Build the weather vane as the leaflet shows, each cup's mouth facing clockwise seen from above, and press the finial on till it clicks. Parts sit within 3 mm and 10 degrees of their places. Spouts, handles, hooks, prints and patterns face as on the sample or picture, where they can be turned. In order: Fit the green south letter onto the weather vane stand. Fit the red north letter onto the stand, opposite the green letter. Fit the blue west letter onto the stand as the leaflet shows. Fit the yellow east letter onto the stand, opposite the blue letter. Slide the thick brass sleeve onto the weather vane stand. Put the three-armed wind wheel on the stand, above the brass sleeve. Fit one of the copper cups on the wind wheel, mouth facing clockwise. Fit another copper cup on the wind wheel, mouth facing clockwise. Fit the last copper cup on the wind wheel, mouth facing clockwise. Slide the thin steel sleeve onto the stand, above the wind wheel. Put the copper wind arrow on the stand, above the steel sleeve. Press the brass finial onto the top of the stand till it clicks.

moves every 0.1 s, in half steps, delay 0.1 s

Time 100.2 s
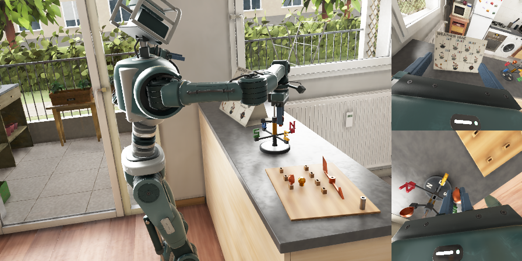C519 R576612572500600500455500411017e539559506 L480558734595528515515501401110e393600690

R505486532501536499500
R504486534501536499500
R504488534500538500500
R504490534500538500500
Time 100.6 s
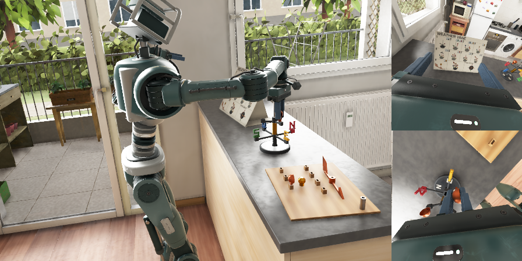C519 R577609579500600501432501426017e541558512 L480558734595528515515501401110e393600690

R504490534500538500500
R507490534500538500500
R507492534501538499500
R505494532501536499500
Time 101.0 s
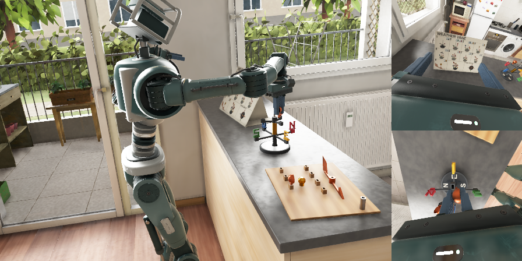C519 R579607587500600500414500449017e542556520 L480558734595528515515501401110e393600690

R507502522500530500500
R507512510500522500500
R504520501500512500500
R501520499
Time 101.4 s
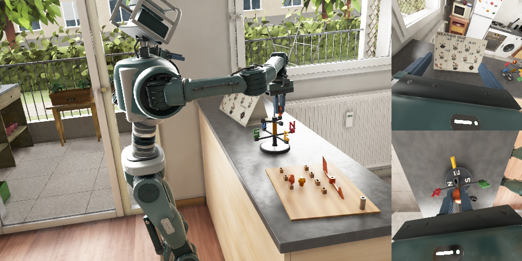C519 R580608591500600501406501467017e543557525 L480558734595528515515501401110e393600690

R501512499
hold
hold
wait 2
R502502489
